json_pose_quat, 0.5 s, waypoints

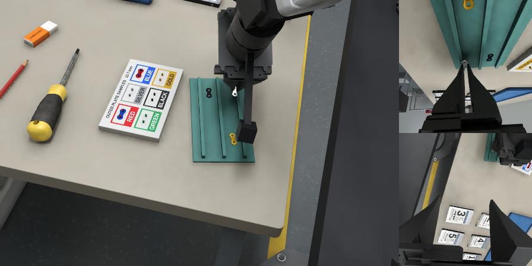R 244 -171 218, 11 21 -97, 93 32 17, 75. L 321 -34 29, 19 -51 -84, 94 34 0, 6. Camera 255 495 548, 14 -62 -77, -95 -29 6
{"right": {"position": [0.244, -0.171, 0.218], "rotation": [0.016, -0.570, -0.813, -0.117], "gripper": 0.075}, "left": {"position": [0.321, -0.034, 0.029], "rotation": [0.232, 0.550, 0.786, -0.160], "gripper": 0.006}}

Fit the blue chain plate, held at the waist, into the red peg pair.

{"right": {"position": [0.244, -0.170, 0.218], "rotation": [0.015, -0.571, -0.813, -0.116]}, "left": {"position": [0.317, -0.035, 0.028], "rotation": [0.231, 0.553, 0.785, -0.157], "gripper": 0.005}}
